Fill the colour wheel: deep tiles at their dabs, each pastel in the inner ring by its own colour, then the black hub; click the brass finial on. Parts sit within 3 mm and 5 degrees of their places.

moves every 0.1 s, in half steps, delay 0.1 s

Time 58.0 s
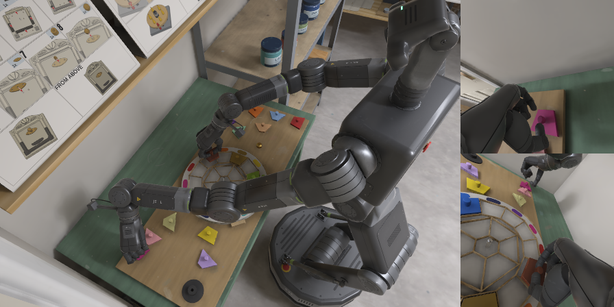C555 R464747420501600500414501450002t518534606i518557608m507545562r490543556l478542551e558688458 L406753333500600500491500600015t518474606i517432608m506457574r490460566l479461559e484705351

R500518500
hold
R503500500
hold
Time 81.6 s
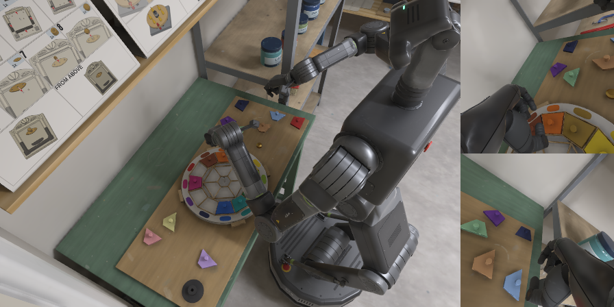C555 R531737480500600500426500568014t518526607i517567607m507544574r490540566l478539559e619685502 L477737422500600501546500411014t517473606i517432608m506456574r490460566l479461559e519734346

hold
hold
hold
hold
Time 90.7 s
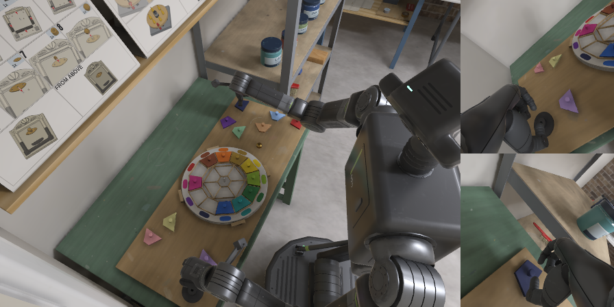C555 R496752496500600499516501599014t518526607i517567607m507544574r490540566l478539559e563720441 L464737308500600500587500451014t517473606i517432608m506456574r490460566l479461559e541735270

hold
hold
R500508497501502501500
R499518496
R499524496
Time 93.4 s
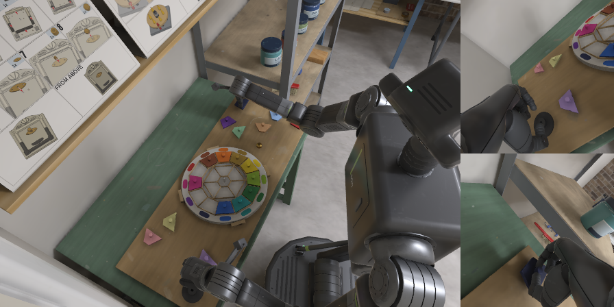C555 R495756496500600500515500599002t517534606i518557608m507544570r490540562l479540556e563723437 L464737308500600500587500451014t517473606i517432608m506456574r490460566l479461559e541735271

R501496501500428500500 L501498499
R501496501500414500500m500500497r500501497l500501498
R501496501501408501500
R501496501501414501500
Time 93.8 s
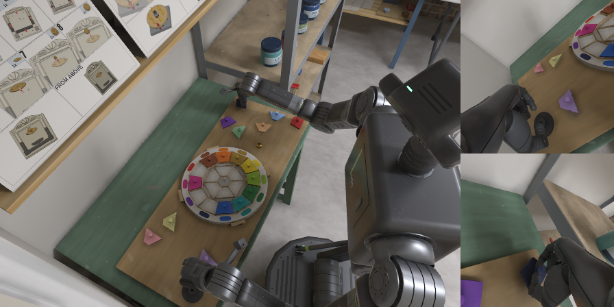C555 R495755496500600500478500597002t517534606i518557608m507544566r490540559l479540554e574723442 L464737308500600500587500451014t517473606i517432608m506456574r490460566l479461559e541735271

R500496500501426501500m500501498r500501498l500501498
R499496501499446501500e535472533
R499498499499466501500
R499502499499484501500r500502499
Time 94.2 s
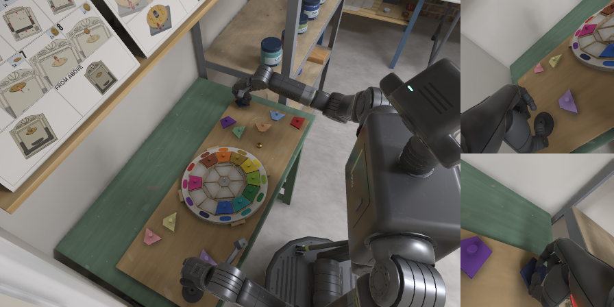C555 R495755497500600501427499569002t517534606i518557608m507545563r490542556l478542551e585718449 L464737308500600500587500451014t517473606i517432608m506456574r490460566l479461559e541735271

R500504497500494500500
hold
R501500499
hold
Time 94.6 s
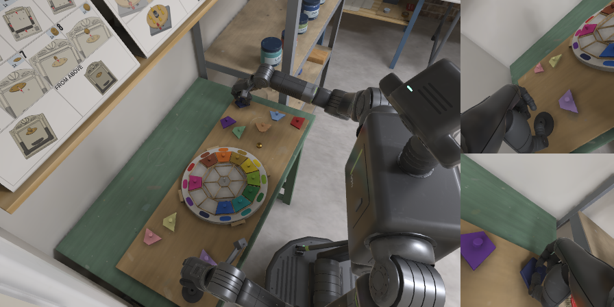C555 R495756497500600500422500563002t517534606i518557608m507545563r490543555l478542551e586717450 L464737308500600500587500451014t517473606i517432608m506456574r490460566l479461559e541735270

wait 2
R499500499500506500500
R499502499500508500500
R499506499500508500500
R500510500
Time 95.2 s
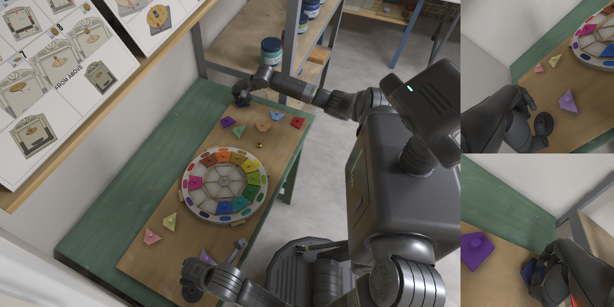C555 R495756497500600500424500566002t517534606i518557608m507545563r490543555l478542551e585717450 L464737308500600500587500451014t517473606i517432608m506456574r490460566l479461559e541735271

R500510500
R499506499
R500502497
hold
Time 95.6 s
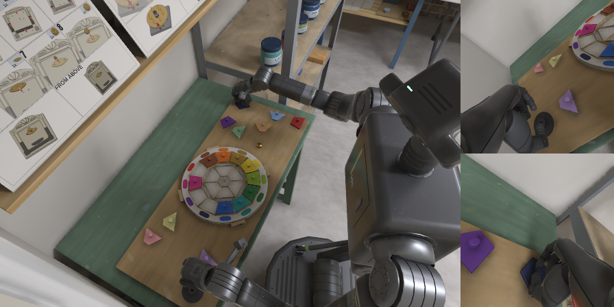C555 R495758497500600500426500567002t517534606i518557608m507545563r490543555l478542551e585718449 L464737308500600500587500451014t517473606i517432608m506456574r490460566l479461559e541735271

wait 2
Rt501503499i501497499
Rt500500501i500499500
R500498497t500499500i500501500
Rt500498500i500501500
Rt500497500i500502499
Rt500496501i500503500
Rt499493500i498509500m500499504r500498504l500499503
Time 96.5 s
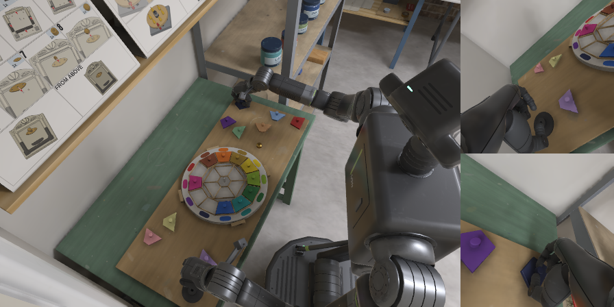C555 R495759497500600500426500567006t517531607i518559608m507545563r490543555l478542551e585718449 L464737308500600500587500451014t517473606i517432608m506456574r490460566l479461559e541735271

Rt500496500i499508500m500498507
Rt500498499m500498507r500498507l501498506
Rm499500506r500500504l500499504
R500490500m499501505r500500503l500500503
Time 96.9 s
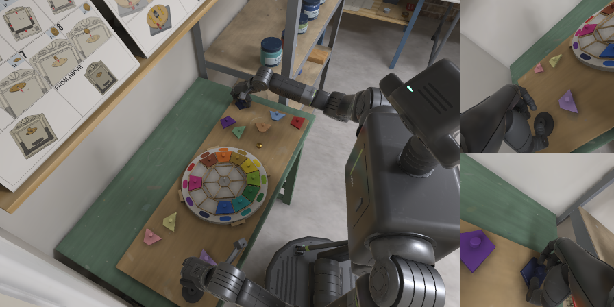C555 R495759497500600500426500567014t517526607i517568608m507543569r490541560l478540554e585718449 L464737308500600500587500451014t517473606i517432608m506456574r490460566l479461559e541735271

R501478499r500500502l500500502
R501464499
R500454497r500500502
R509452494500504500500l501500501
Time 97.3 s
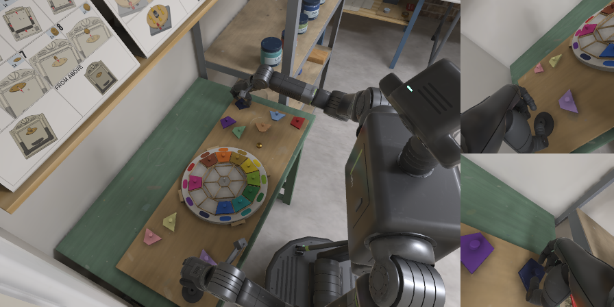C555 R495755497500600500426500567015t517526606i517568608m506544574r490541564l478540558e585717450 L464737308500600500587500451014t517473606i517432608m506456574r490460566l479461559e541735271

R526456486500510500500r500500502
R560468469500522500500r500499501
R595476451500534500500l500499501
R621486437500546500500
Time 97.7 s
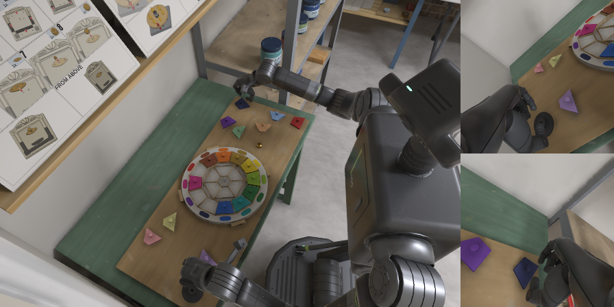C555 R500747494500600500431499572015t517526606i517568608m506544574r490541566l479540559e590717450 L464737308500600500587500451014t517473606i517432608m506456574r490460566l479461559e541735270

R636494430500552500500
R641498429499556499500
R642500428499556499500
R632504432499552499500
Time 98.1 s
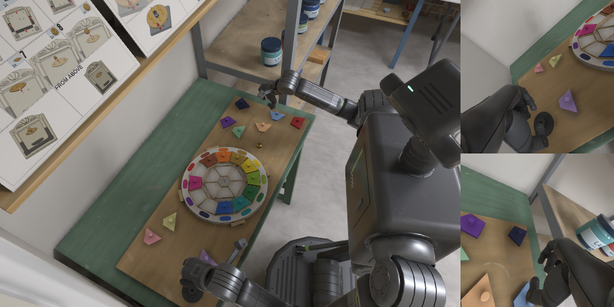C555 R526746482499600501458499591015t517526606i517568608m506544574r490540566l479539560e608724437 L465737308500600500587500451014t517473606i517432608m506456574r490460566l479461559e541735270

R619510439499546499500e573512414
R595518451497538497500
R564528465499526496500
R534534480500514497500
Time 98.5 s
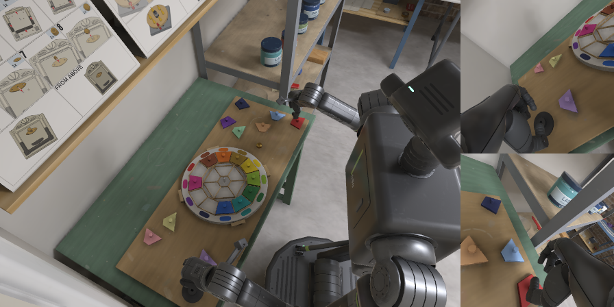C555 R547747471498600501486499599015t517526606i517568608m506544574r490540566l479539560e623727420 L465737308500600500587500451014t517473606i517432608m506456574r490460566l479461559e541735271

R513530493
R501520499499502499500
hold
hold
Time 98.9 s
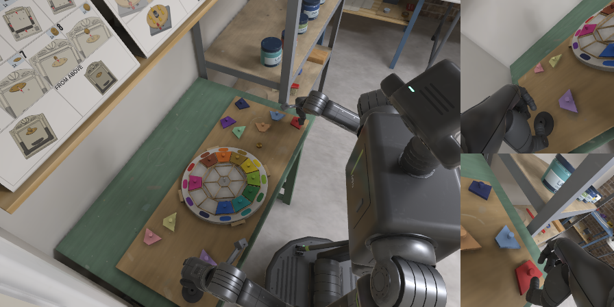C555 R554753468500600501495499600015t517526606i517568608m506544574r490540566l479539560e626728414 L465737308500600500587500451014t517473606i517432608m506456574r490460566l479461559e541735271

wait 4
R494500500
hold
hold
hold
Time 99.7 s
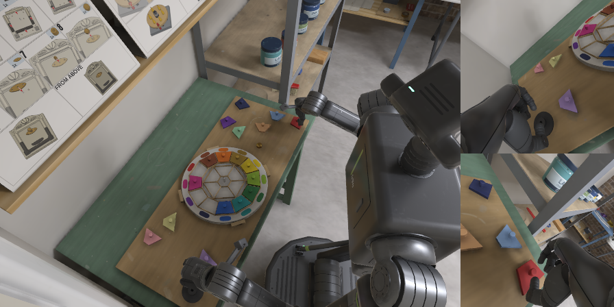C555 R554753468500600500495500600015t517526606i517568608m506544574r490540566l479539560e625728414 L465737308500600500587500451014t517473606i517432608m506456574r490460566l479461559e541735271

R497506497
R497514494
R499520496
R499520499
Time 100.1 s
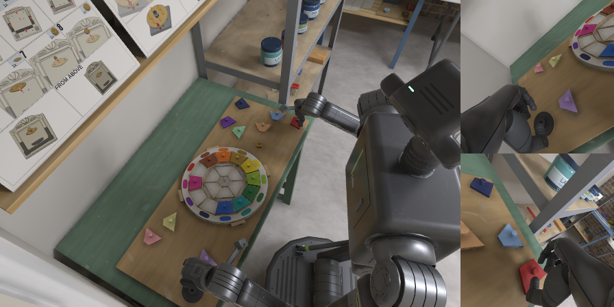C555 R554755467500600500495500600015t517526606i517568608m506544574r490540566l479539560e625728414 L465737308500600500587500451014t517473606i517432608m506456574r490460566l479461559e541735271

R497518500
R499512499
hold
R499500499
